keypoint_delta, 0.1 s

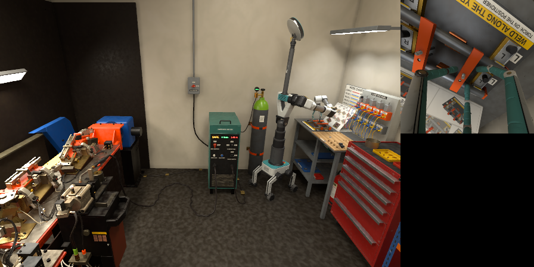R 1548 921 2844, 20 98 0, 2 0 100, 53, tips 0 -33 199, 28 16 199, -29 16 199. Base. Camera 1830, 0 36 93, 100 0 0

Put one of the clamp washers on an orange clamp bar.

R499479495501500495501501504t500500500i500501500m500501500 B500500500
